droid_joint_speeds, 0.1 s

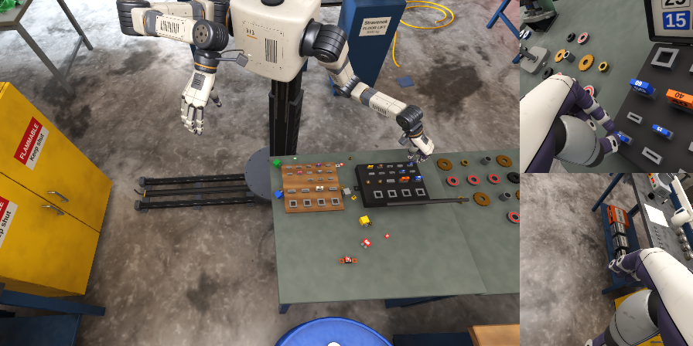R joints 113 18 -85 100 -103 94 -98, 521 19 1380, 0 0 -100, 100 0 0, 96, tips 15 -12 123, 21 106 124, 4 106 125, -13 107 122, -28 104 102. L joints -31 9 73 108 19 -70 26, 72 684 974, 2 1 -100, -8 -100 -1, 0, tips 15 -37 124, 16 -55 125, 7 -43 74, -10 -40 66, -21 -39 59. Torso joints 892. Base. Camera 943 439 2019, -43 -26 -86, -46 89 -4

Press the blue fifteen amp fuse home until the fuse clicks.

[0.00, 0.00, 0.00, 0.00, 0.00, 0.00, 0.00, 0.00, 0.000, 0.000, 0.000, 0.000, 0.000, 0.000, 0.000, 0.000, 0.000, 0.000, 0.000, 0.000, 0.000, 0.000, 0.000, 0.51, 0.00, -0.06, 0.05, -1.08, -0.60, 0.93, 1.00, 0.000, 0.034, 0.010, -0.009, -0.044, 0.018, -0.010, 0.000, 0.010, 0.000, 0.000, 0.010, 0.000, 0.000, 0.020, 0.000, 0.000, 0.000, 0.00]
